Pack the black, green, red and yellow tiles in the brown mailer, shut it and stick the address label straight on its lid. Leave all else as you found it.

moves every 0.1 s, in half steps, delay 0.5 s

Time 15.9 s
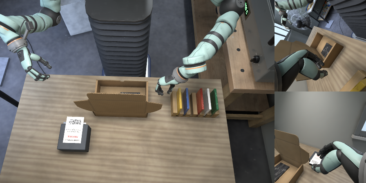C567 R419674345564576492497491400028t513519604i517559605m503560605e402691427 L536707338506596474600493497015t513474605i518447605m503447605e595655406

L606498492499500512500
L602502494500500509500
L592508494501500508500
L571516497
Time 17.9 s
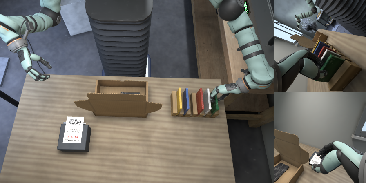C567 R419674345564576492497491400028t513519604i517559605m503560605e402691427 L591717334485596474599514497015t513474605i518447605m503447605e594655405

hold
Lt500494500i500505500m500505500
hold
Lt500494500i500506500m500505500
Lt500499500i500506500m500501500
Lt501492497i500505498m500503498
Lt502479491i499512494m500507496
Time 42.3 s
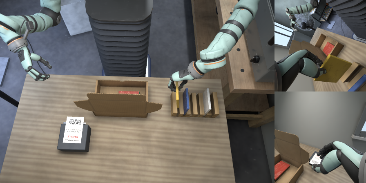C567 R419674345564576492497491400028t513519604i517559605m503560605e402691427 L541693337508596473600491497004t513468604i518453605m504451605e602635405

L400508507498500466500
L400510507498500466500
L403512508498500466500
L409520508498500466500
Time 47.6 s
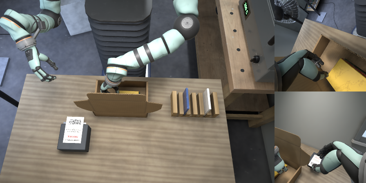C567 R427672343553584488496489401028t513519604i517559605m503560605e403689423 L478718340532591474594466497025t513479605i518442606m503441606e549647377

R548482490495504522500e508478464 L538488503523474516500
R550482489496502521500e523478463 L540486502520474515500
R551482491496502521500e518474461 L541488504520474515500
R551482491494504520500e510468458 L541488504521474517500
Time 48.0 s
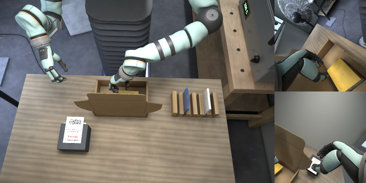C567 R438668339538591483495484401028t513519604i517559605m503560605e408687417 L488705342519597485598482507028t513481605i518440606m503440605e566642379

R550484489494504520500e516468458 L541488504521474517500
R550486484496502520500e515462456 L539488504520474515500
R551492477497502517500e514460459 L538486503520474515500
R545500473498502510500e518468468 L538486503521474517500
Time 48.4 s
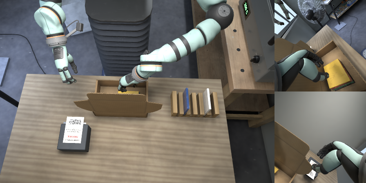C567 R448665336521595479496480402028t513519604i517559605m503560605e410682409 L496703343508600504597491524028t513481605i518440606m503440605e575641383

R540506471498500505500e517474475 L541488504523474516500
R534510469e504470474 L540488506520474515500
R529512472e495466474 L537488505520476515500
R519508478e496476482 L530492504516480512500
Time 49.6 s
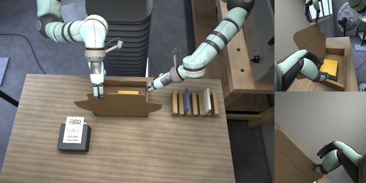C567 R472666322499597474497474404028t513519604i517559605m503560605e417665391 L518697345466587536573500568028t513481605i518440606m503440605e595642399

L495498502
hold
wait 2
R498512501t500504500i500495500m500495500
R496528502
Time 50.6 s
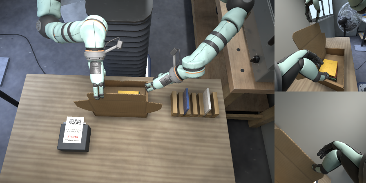C567 R472666322499596474497474404028t513519604i517559605m503560605e417665391 L518697345466587536573500569028t513481605i518440606m503440605e595642399

Rt500505500i500495500m500494500
Ri500495500m500494500
Rt499504500i500495500m500494500
Rt499505500i500494500m500494500
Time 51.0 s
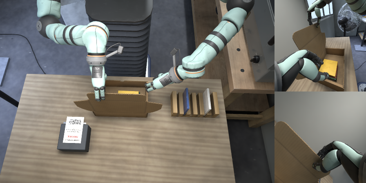C567 R472673322499597474497474404018t513523604i517553605m503553605e416668393 L518697345466587536573500569028t513481605i518440606m503440605e595642399

Rt500505500i500495500
Rt500505500m500499499
R499498512491500500500t501505498i500496498m500497498
R497500519483500501500t501512495i499491496m500495497
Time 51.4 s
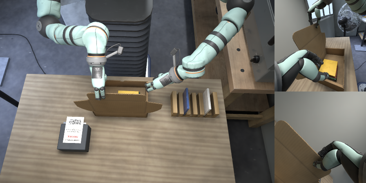C567 R472674322499597474497474404007t513528605i517547605m503547606e415668393 L518697345466587536573500569028t513481605i518440606m503440605e595642399

R498504525474500501500t502519492i499487494m501492496
R498506529468500501500t502519491i499487494e466518522
R499510531465500500500t502519492i498487494m501492496e467516524
R500516529463500501500e470518526
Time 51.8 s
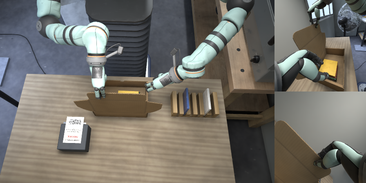C567 R472673322499596473497473404001t513530605i518544606m503544606e415668393 L518697345466587536573500569028t513481605i518440606m503440605e595642399

R499520527463500501500e472518526
R498526525466500502500i500486494e476518524
R496532521466500502500e480516524
R497538517465500500500e484514523
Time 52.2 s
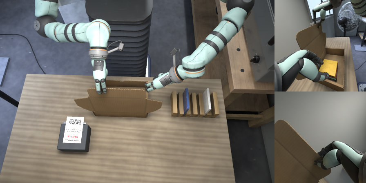C567 R472674327498589454497453412000t513532604i518543605m504543605e410672397 L518697345466587536573500569028t513481605i518440606m503440605e595642399

R497544512465500500500
R497546508466500502500
R497546503466500502500
R496542502468500501500 L497496499
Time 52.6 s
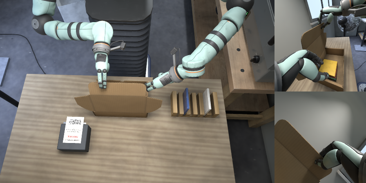C567 R472676333498572431497431428000t512535603i516544606m505544606e405676402 L518697346466587536573500569028t513481605i518440606m503440605e595642399

R497532503474500501500
R497524503482500499500
R496516502491500500500
hold
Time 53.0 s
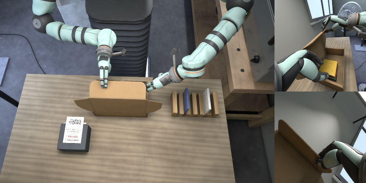C567 R472683335497551414498414449000t512535603i516545606m505546606e402679407 L518697345466587536573500569028t513481605i518440606m503440605e595642399

R497508497
Rt502518492i501485494m499490496
R497506497
Rt502514494i501488495m500492496
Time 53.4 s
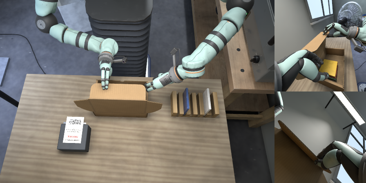C567 R472688336498534406499406466000t512533604i516545606m505546607e404682410 L518697345466587536573500569028t513481605i518440606m503440605e595642399

R495500502509502500500t502505499i502495499m501497499 L502498499501498502500
R494496507513500499500t501500500i501500500m501500500e492496497 L505498498502494504500
R496494511513500499500t501499500i501501500m501501500 L509496496502490505500
R498488514513500501500t500498500i500503500m501502500 L513496494502488505500
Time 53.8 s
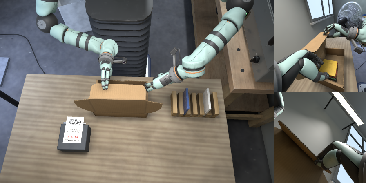C567 R473688336498533406499406467000t512533604i514545606m504546607e405682410 L518697345466587536573500569028t513481605i518440606m503440605e595642399

R496480526517500499500t500498500i500503500m501503500 L516498493503486507500
R494474536520500495500t500494499i499508499m500507499 L517498494506484508500
R481480531522496490500t500489500i500516498m499511499 L517496494506482508500
R467490519520492482500t500489500i501517496 L518496492504482509500
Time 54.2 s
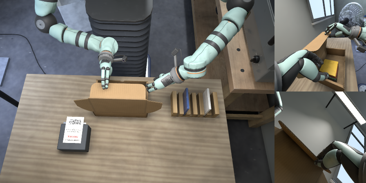C567 R472688337498537407499407463003t512532604i515546606m504547607e404682410 L519697344463585536571501571028t513481605i518440606m503440605e595642399

R458498510520488476500t500493500i503513496m499506499e445482514 L518498492503484507500
R455502503519488474500t500497500i502503500e439474510 L516498493503484507500
R454504501519486474500i501497502m499500499 L516498493504482509500
R454504501521486473500m499499499 L518500492506482508500
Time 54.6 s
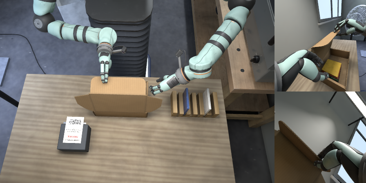C567 R472684343499550413497413450011t512528604i515550607m505552606e401682412 L523697342454582534562502578028t513481605i518440606m503440605e598643402

R455504503521488473500m499498499 L518498492505484506500
R455506503519488474500 L519496494503484507500
R454506501519486474500 L519498494504484509500
R454506501519486474500i500498500e443448515 L518498492504484509500
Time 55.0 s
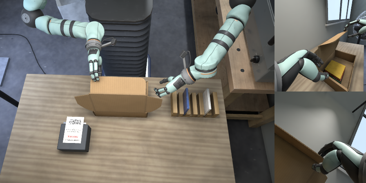C567 R464685344517561422488423437031t512519604i517564604m504561606e389679415 L527697340444577530551503586028t513481605i518440606m503440605e600644406

R456504500519486474500m501500501 L518498492504484509500
R456504500522486475500 L518498492504482509500
R457508497522486475500 L516500491503482507500
R459510492522486475500 L513500485503484507500
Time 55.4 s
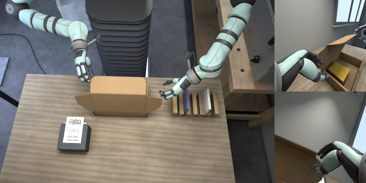C567 R455686345537567435481437424029t512519604i517561606m503560605e376672420 L531697338436573525540503592028t513481605i518440606m503440605e602645409

R463512481522486477500 L508502479504484509500
R468518468524486480500 L500504471504482509500
R474524452525484482500 L495508465501482508500e486510482
R480526441528482483500 L492508462501484506500e481512478
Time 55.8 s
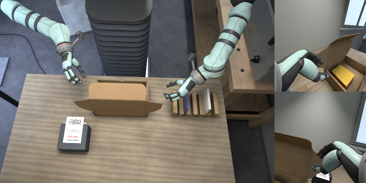C567 R446688345556567451479454414029t512519604i517560606m504560606e364661424 L535697335428567519527502596028t513481605i518440606m503440605e603646412

R482528436528482485500 L491508465501486506500e478516481
R485526437527484488500 L491506469501488506500
R489520450521488493500 L493504479500490504500
R491514465515492495500 L496502486
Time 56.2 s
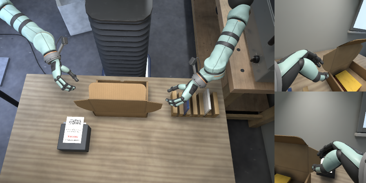C567 R439692340572563470483474405028t512519604i517559606m504560606e359653424 L536698329422562511515500599028t513481605i518440606m503440605e602649412

R495504485507494497500
R499498498502498499500 L499496503500498500500
hold
hold
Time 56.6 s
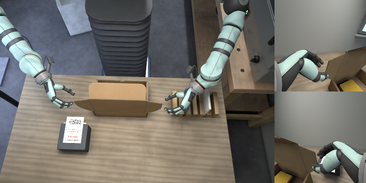C567 R435699326581559492494495400028t512519604i517559606m504560606e364643409 L534700321418558504505500600028t513481605i518440606m503440605e598652407

R499498503
hold
L500496500
L502496499
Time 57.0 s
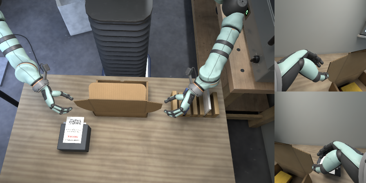C567 R435700323582557498497501400028t512519604i517559606m504560606e369640403 L533700320418557502503500600028t513481605i518440606m503440605e596652406

hold
hold
hold
R518496501t500504501i500494500m500494500 L482498504t500494500i500506500m500505500
R536496502 L465498505
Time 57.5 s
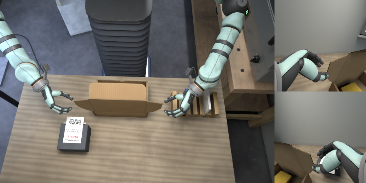C567 R435700323582557498497501400028t512519604i517559606m504560606e369640402 L533700320418557502503500600028t513481605i518440606m503440605e596652406

R540498502498500501500t500504500i500494499m500494499 L460498505t500494500i500506500m500505500
R536498502t500506500i500494500m500494500 L465498505t500495500i500506500m500505500
R521498502i500495500m500495500 L477496503t500495500i500506500m500505500
Rt500505500i500495500m500495500 Lt500495500i500506500m500505500
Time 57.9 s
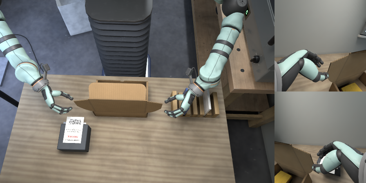C567 R435700323582557498497501400028t512519604i517559606m504560606e368640403 L533700320418557502503500600028t513481605i518441606m503440605e596652406

Rt500505500i500494500m500494500 Lt500495500i500506500m500506500
Rt500506500i500494500m500494500 Lt500495500i500507500m500506500
Rt500505500i500494500m500495500 Lt500495500m500506500
Rt500506500m500495500 Lt500494499i500504499m500506499
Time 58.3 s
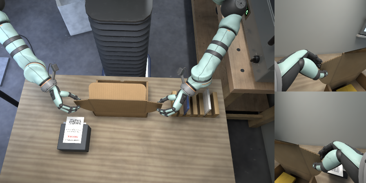C567 R443700322582557498497500400015t512524605i517552605m504552605e371642400 L525701320418557502503500600014t513474605i518448606m503447605e595652404

Rt500503499i500497499m500499499 Lt500495498i499504498m500501499
Rt501510496i500494497m500497498 Lt501489496i499508497m501502498
R501496508500508500500t502515494i499490496m500496497 L499498507499494498500t501484493i499511495m501503497
R502496514500518500500t502517493i499489495m500495497 L499498513499484498500t501484493i499512495m501504497
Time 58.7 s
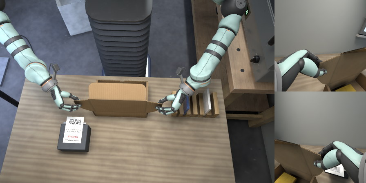C567 R443700322582557498497500400003t513530605i517545606m504545606e371642400 L525700320418557502503500600002t513469605i518455606m503453606e594651403

R504496518500526500500m500494497 L496496520498474501500t501484494m500505498
R503498523500532500500e488538532 L494494525499468503500
R507498525500534500500 L494496525500466500500
R511496524499534498500 L493496523500466500500t504485494
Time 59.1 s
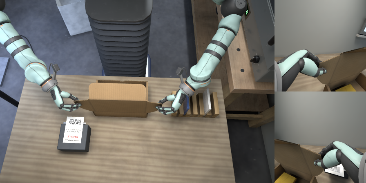C567 R443701322582558497496500400000t513532605i518543605m504544605e372642400 L525701320418557502502500600000t513467605i518456606m503455605e594651403

R513496525499534498500 L489496525500466500500
R518496525500534500500e521570532 L484496527502466499500
R525496526499534498500t504515494m501492496e535582535 L480496529502466499500m501507496
R529496526499532498500e547584532 L475496528500468500500
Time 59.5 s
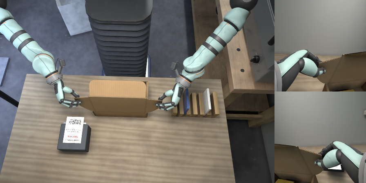C567 R444701326579558480475500403000t512533604i517542605m503545605e368647406 L525701323419557485482501598000t512466604i518457605m503454605e597638400

R529496522497526499500e547570523 L471496524500476500500
R524496515497520499500e542552516 L475496518499484498500
R515496509500510500500e527528507 L483496510499492498500
R509496505 L489496505500498500500i498514494m500504498
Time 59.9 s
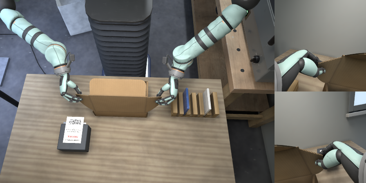C567 R445701330571558460451500413000t510534604i517543605m503545606e369659413 L524701327426557464456500590000t511466604i518457606m503454606e594630394

hold
Ri499487495m499495498
hold
L495498502
